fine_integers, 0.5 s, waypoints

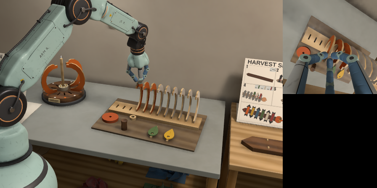R 596 -267 182, 22 -2 -98, -8 -100 1, 9, tips 0 -15 145, 10 6 144, -10 6 144. Base. Camera -773 -614 831, 87 21 -45, 25 -97 3
59638,-26733,18245,31063,-1234,3443,929,0,-1487,14450,999,579,14376,-997,578,14368,0,0,0

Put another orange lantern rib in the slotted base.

59638,-26733,16845,31053,-1239,3591,2023,0,-1805,14635,1569,885,14667,-1623,903,14663,-27,15,-2
